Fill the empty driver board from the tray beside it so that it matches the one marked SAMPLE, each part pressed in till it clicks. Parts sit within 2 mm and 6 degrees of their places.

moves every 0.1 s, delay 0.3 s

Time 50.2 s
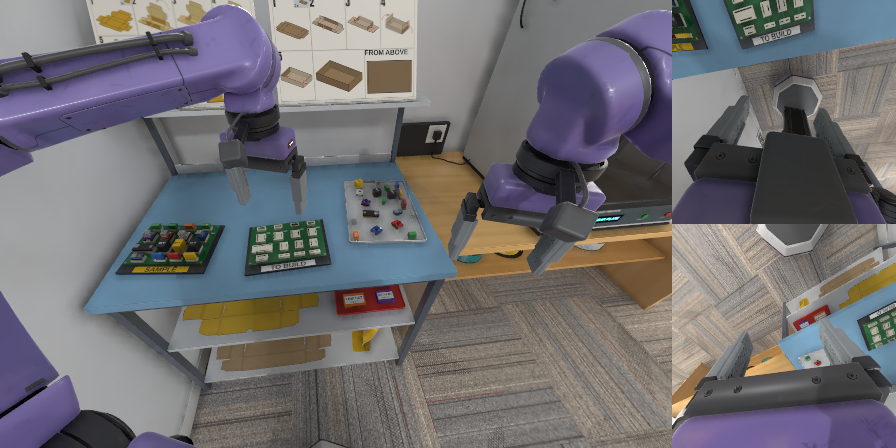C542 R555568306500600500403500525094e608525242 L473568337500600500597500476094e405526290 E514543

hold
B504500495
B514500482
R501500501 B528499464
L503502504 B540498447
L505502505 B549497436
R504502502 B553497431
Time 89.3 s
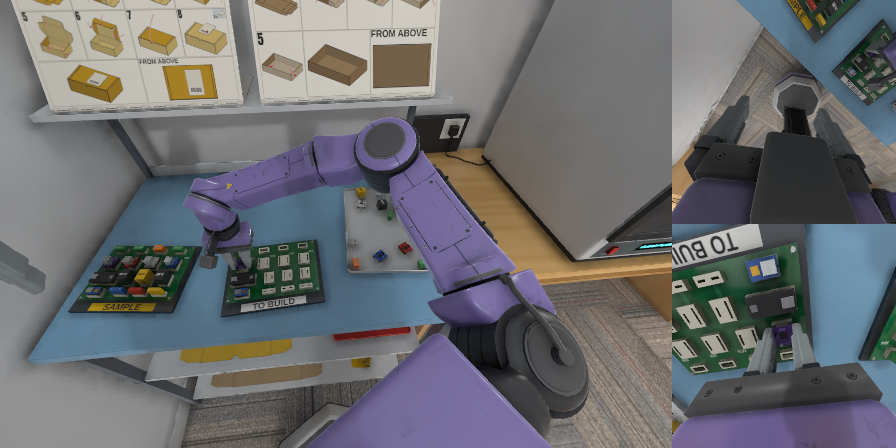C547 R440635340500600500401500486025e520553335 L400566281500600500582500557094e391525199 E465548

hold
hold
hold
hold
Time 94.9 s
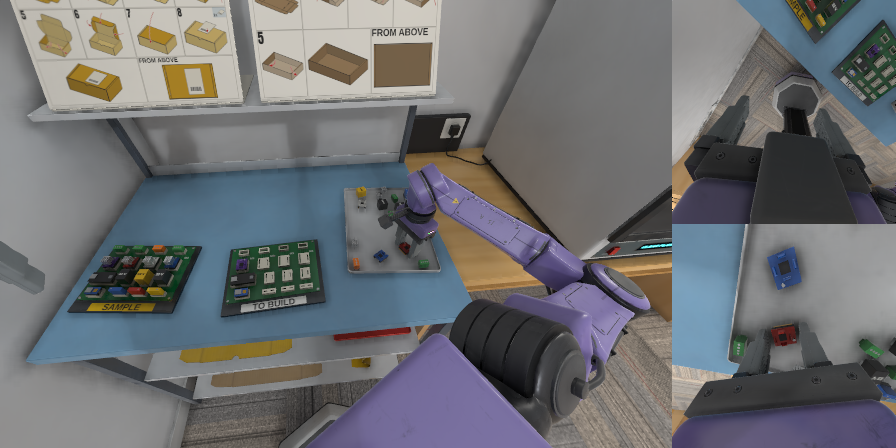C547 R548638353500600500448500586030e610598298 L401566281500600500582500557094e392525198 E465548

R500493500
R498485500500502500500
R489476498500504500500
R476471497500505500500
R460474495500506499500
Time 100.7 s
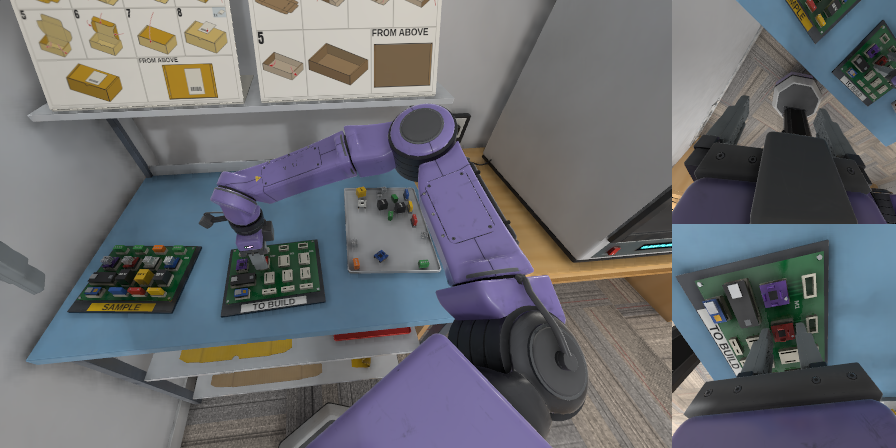C547 R454630341500600500486500599035e534548337 L401566281500600500582500557094e392525198 E465548

R552498543500505500500
R554500545500506500500
R554501545500506500500
R554501545500505499500
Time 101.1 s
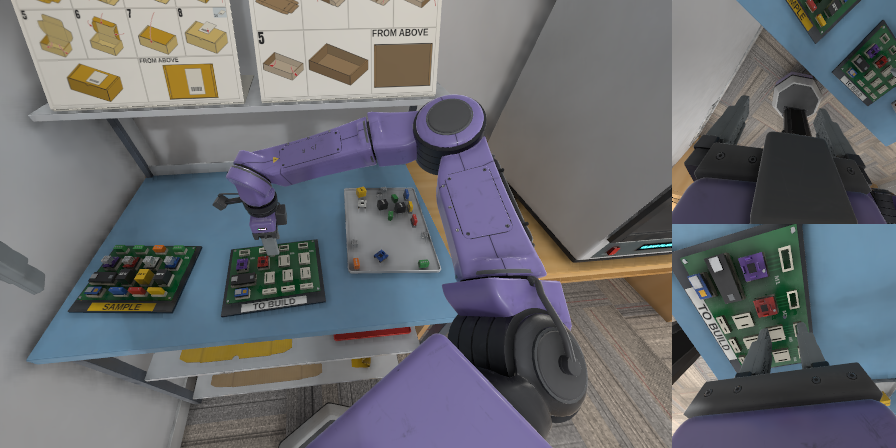C547 R465625351499600501490499600038e545546338 L401566281500600500582500557094e392525198 E465548

R554501545500505499500
R554501545500505499500
R555501545500506500500
R555501545500506500500
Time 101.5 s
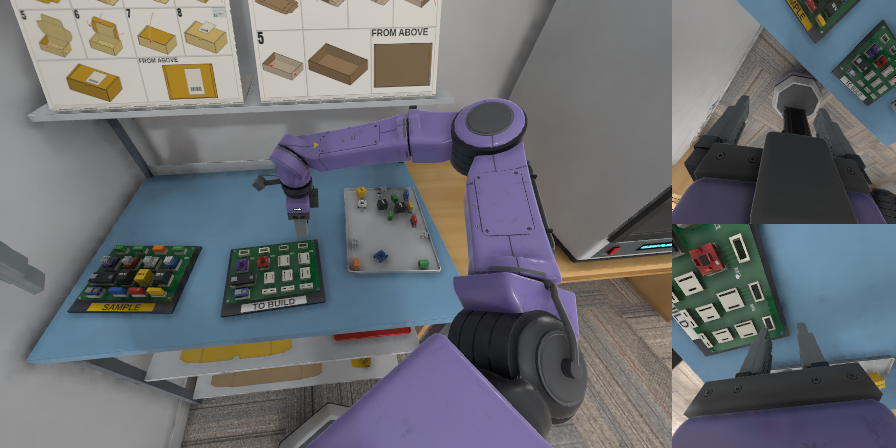C547 R483626365499600500496500600038e559548337 L401566281500600500582500557094e392525198 E465548

R554501545500506500500
R554502545500505499500
R554502545501505499500
R550505542503505499500
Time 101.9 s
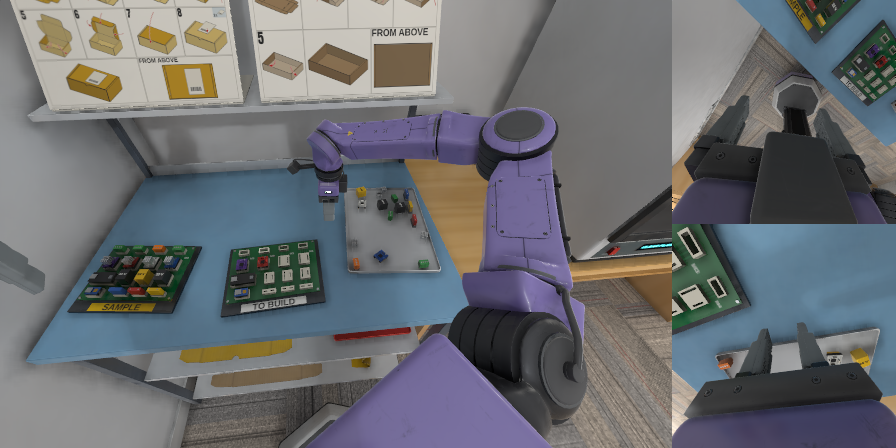C547 R500626379499600500502500600038e569551336 L401566281500600500582500557094e392525198 E465548

R543508536505506500500
R532510527505506500500
R520511517502506500500
R511509509
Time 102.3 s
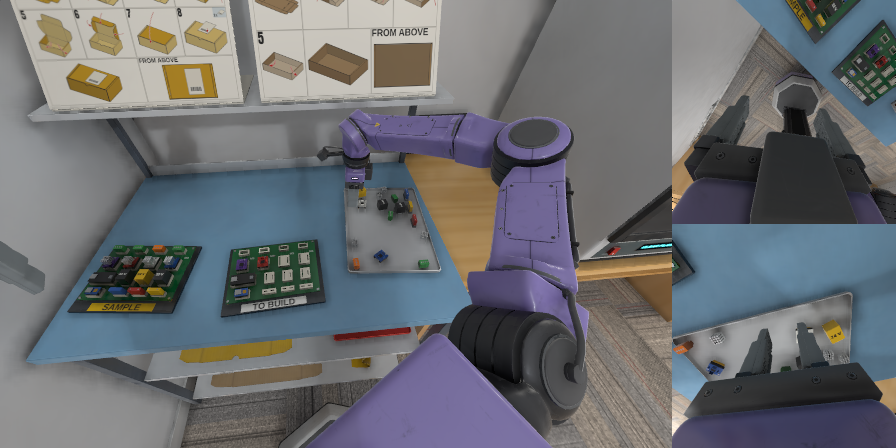C547 R518628394499600503509497600038e575554334 L401566281500600500582500557094e392525198 E465548

hold
R501503501500501500500
hold
hold
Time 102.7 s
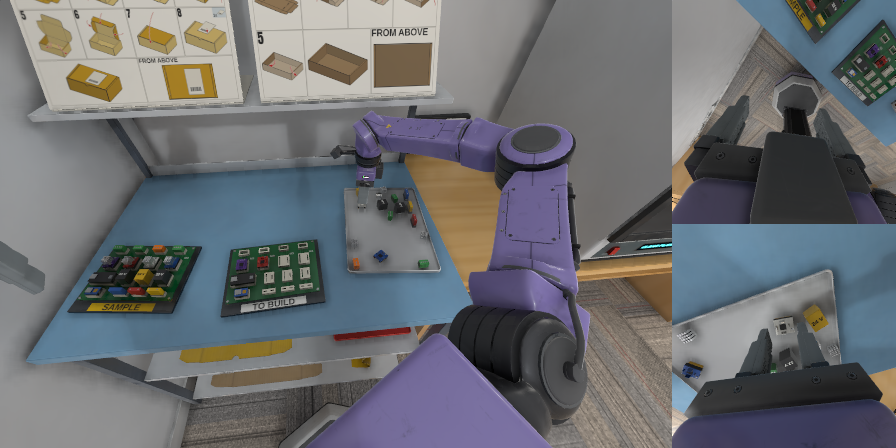C547 R522630397499600504513497599038e576555334 L401566281500600500582500557094e392525198 E465548

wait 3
R500506499498500499500
R499512499496500499500
R499517500
R499518500
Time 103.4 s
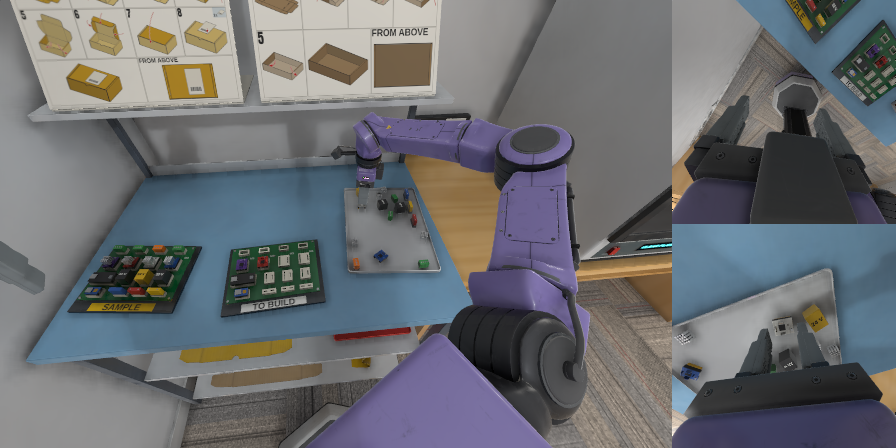C547 R522631397499600504514496599038e576556334 L401566281500600500582500557094e392525198 E465548

R500514500
R500510500
R500505500
hold
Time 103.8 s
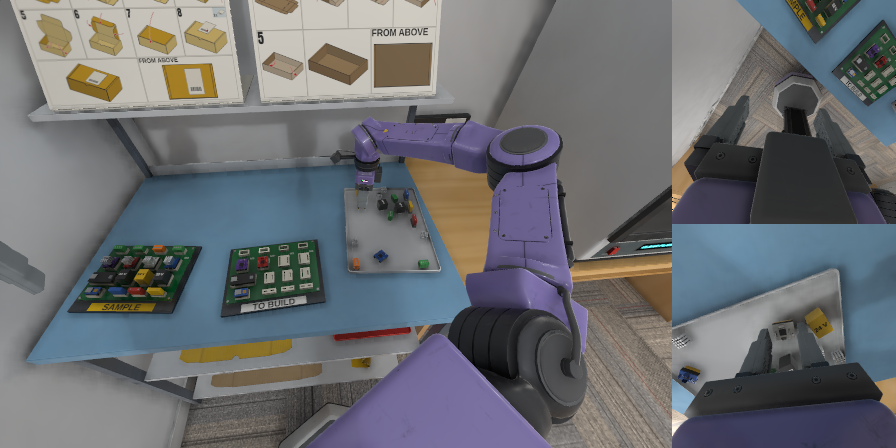C547 R522636397500600500514500599038e574557336 L401566281500600500582500557094e392525198 E465548

hold
R500500500500501500463
hold
hold
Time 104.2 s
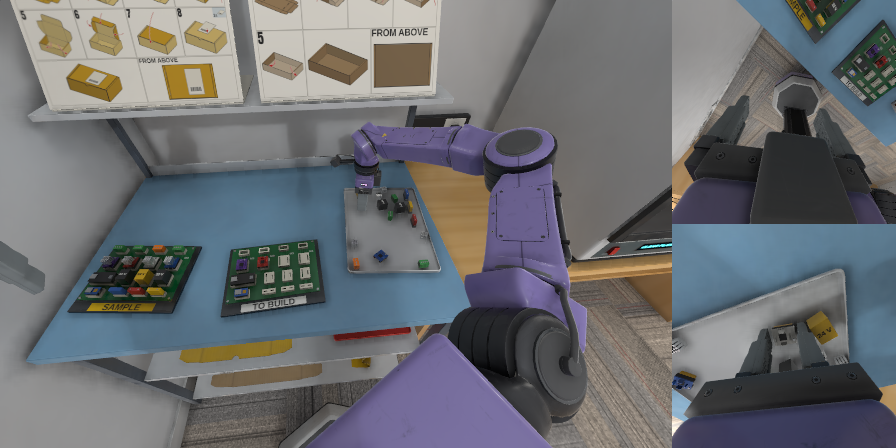C547 R521638397500600500514500599038e573558336 L401566281500600500582500557094e392525198 E465548

hold
R500499500
R500493500500499500500
R499486498500498500500
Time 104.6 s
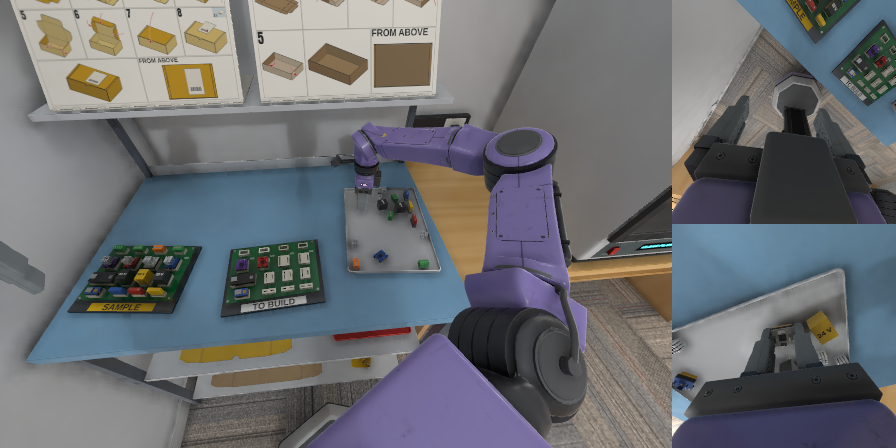C547 R521638397500600500515500599030e573558336 L401566281500600500582500557094e392525198 E465548

R493476492500496500500
R484471483500495500500
R471473470499494500500
R460480461499494500500
R454489454499494500500
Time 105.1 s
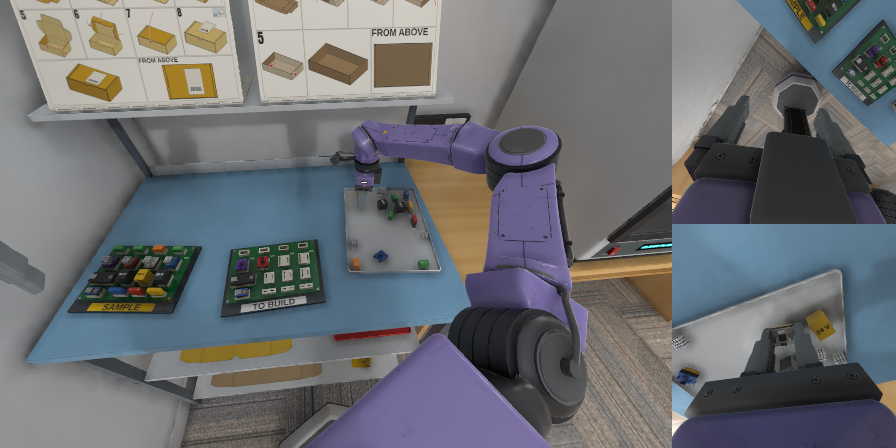C547 R520633396500600500512500599030e574555335 L401566281500600500582500557094e392525198 E465548

R451495451500494500500
R450498450500494500500
R450499449500494500500
R450500449499493500500
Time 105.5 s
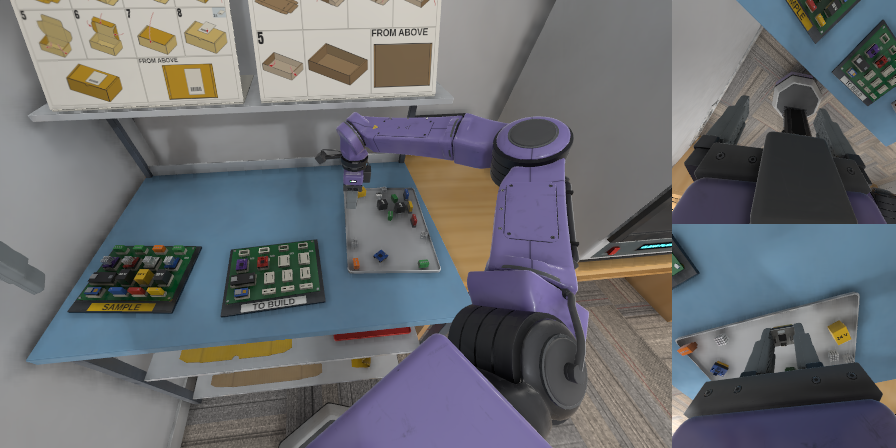C547 R508627384500600500506500600030e572552335 L401566281500600500582500557094e392525198 E465548

R450500449499493500500
R450500449499493501500
R450501449500494501500
R450502450500494501500
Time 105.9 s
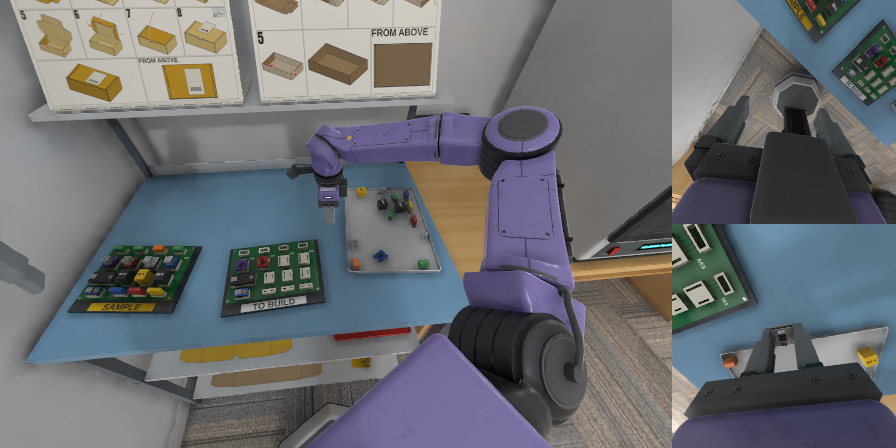C547 R492627368501600500499500600030e565549336 L401566281500600500582500557094e392525198 E465548

R452504452500494501500
R460510460499494500500
R471514470499495500500
R483515482
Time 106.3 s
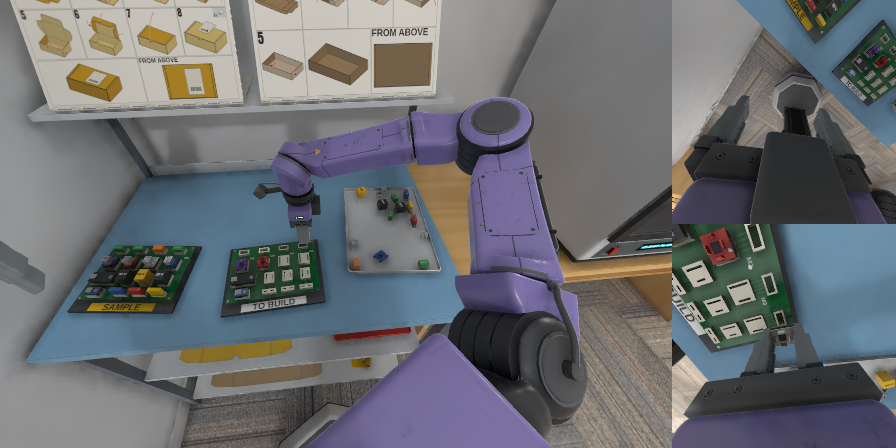C547 R476627353501600500492500600030e553547337 L401566281500600500582500557094e392525198 E465548

R492511492500498501500
hold
hold
R500501500
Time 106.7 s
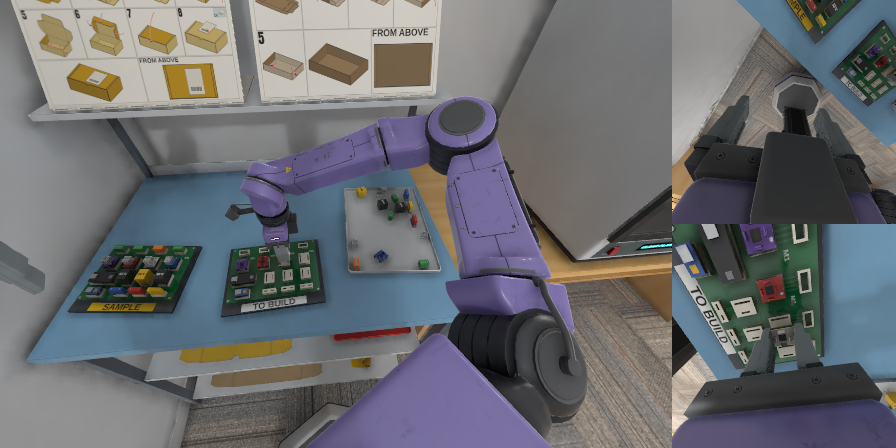C547 R467631343501600500487501599030e545548338 L401566281500600500582500557094e392525198 E465548

hold
hold
hold
hold
R500502500
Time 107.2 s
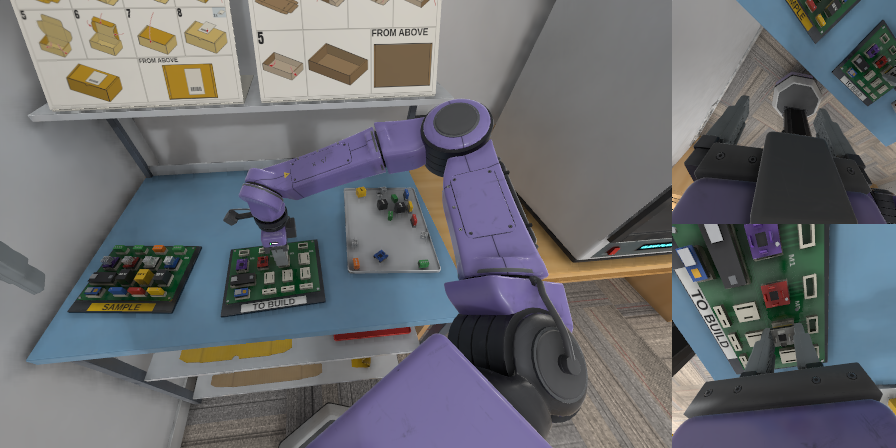C547 R466632343500600500486500599030e545548338 L401566281500600500582500557094e392525198 E465548

R500504500
R501506500
R501508500
R501512500
R500516500
R500516500
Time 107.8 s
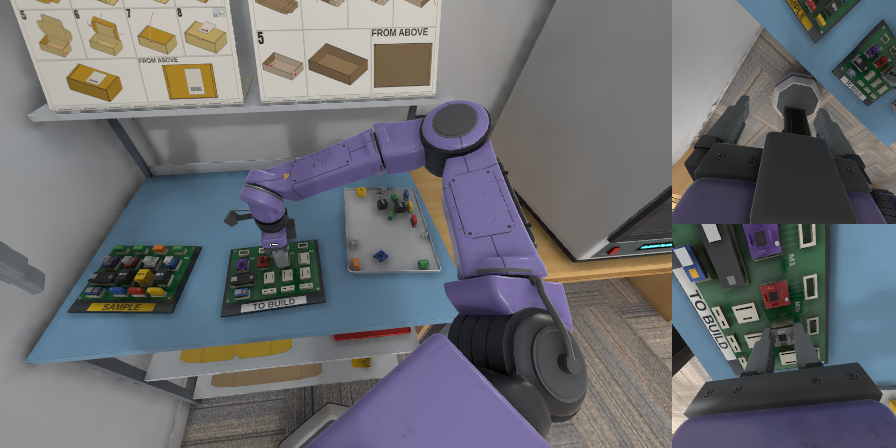C547 R467633343500600500486500599030e545549338 L401566281500600500582500557094e392525198 E465548

R500513500
R500505500
R500500500
R500499500
